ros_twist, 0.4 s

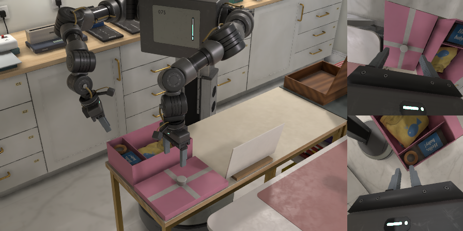R 590 -93 169, -21 31 -93, 78 62 3, 23. L 655 213 163, 0 1 -100, -50 -86 -1, 81. Base. Camera 1705 664 1053, -78 -34 -54, -39 92 -1

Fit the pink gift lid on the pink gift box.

right_twist: {linear: {x: -0.030, y: -0.077, z: 0.019}, angular: {x: 0.20, y: 0.13, z: -0.52}}
right_gripper: {position: 0.023}
left_twist: {linear: {x: 0.000, y: 0.000, z: 0.000}, angular: {x: 0.00, y: 0.00, z: 0.00}}
left_gripper: {position: 0.081}
cmd_vel: {linear: {x: 0.000, y: 0.000}, angular: {z: 0.000}}
